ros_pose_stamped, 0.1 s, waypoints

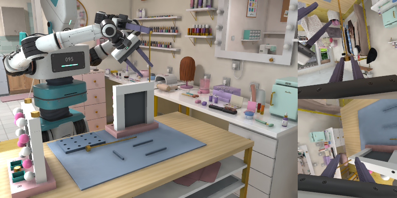R 583 110 322, 17 69 -70, -45 -58 -68, 55. L 551 173 496, 92 32 -21, -33 94 0, 23. Base. Camera 1338 -791 503, -61 75 -27, 78 63 1
right_pose: {position: {x: 0.5835, y: 0.1100, z: 0.3223}, orientation: {x: -0.889, y: 0.246, z: 0.012, w: 0.385}}
right_gripper: {position: 0.0545}
left_pose: {position: {x: 0.5512, y: 0.1733, z: 0.4956}, orientation: {x: -0.129, y: 0.766, z: 0.105, w: 0.621}}
left_gripper: {position: 0.0233}
base: {forward: 0.0000, left: 0.0000, turn_left: 0.000}

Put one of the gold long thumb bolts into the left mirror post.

right_pose: {position: {x: 0.5834, y: 0.1103, z: 0.3225}, orientation: {x: -0.891, y: 0.246, z: 0.009, w: 0.381}}
left_pose: {position: {x: 0.5512, y: 0.1733, z: 0.4801}, orientation: {x: -0.128, y: 0.765, z: 0.106, w: 0.622}}
left_gripper: {position: 0.0000}
base: {forward: 0.0005, left: 0.0000, turn_left: 0.000}
